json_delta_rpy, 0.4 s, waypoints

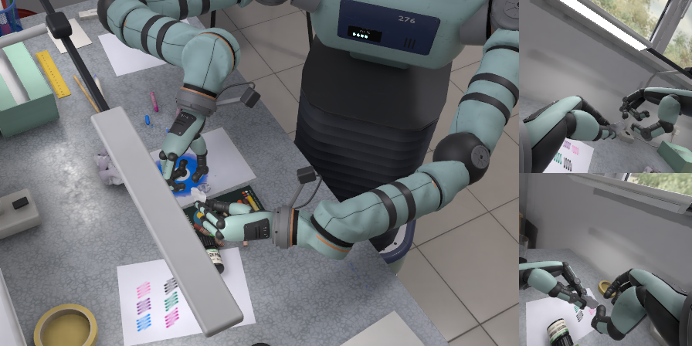R 640 -230 171, 31 26 -92, 87 -47 16, 7, tips 15 26 91, 15 54 92, 6 36 62. L 654 -201 155, -43 -87 -24, -87 47 -16, 0, tips 13 -37 105, 13 -46 106, 5 -38 53. Camera 1223 18 963, -62 -15 -77, -28 96 4

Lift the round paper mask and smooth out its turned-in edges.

{"right": {"position": {"x": -2.0, "y": -4.0, "z": 5.2}, "rotation": {"roll": -0.2, "pitch": 0.4, "yaw": -0.5}, "thumb": {"thumb_x": 0.0, "thumb_y": 0.7, "thumb_z": -0.3}, "index": {"index_x": 0.0, "index_y": 0.1, "index_z": 0.0}, "middle": {"middle_x": 0.0, "middle_y": 0.2, "middle_z": -0.3}}, "left": {"position": {"x": 0.2, "y": 0.0, "z": -0.5}, "rotation": {"roll": 0.0, "pitch": 0.2, "yaw": -0.3}, "grip": 0.01, "thumb": {"thumb_x": 4.8, "thumb_y": -34.4, "thumb_z": -19.7}, "index": {"index_x": 8.1, "index_y": 36.0, "index_z": -22.3}, "middle": {"middle_x": 0.0, "middle_y": 0.0, "middle_z": -0.1}}}
